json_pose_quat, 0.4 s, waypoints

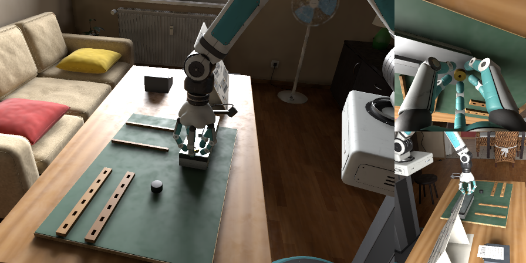R 534 64 80, 0 0 -100, 45 89 0, 38, tips 0 -27 146, 26 -8 147, 16 22 147, -16 21 147, -25 -8 147. Base. Camera 272 752 591, 30 -80 -53, -92 -38 5
{"arm": {"position": [0.534, 0.064, 0.080], "rotation": [0.001, 0.233, 0.972, 0.000], "gripper": 0.038, "thumb": [0.000, -0.027, 0.146], "index": [0.026, -0.008, 0.147], "middle": [0.016, 0.022, 0.147], "ring": [-0.016, 0.021, 0.147], "little": [-0.025, -0.008, 0.147]}, "base": [0.000, 0.000, 0.000]}

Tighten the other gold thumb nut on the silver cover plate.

{"arm": {"position": [0.533, 0.064, 0.079], "rotation": [-0.001, -0.197, 0.980, 0.000], "ring": [-0.016, 0.022, 0.147]}}
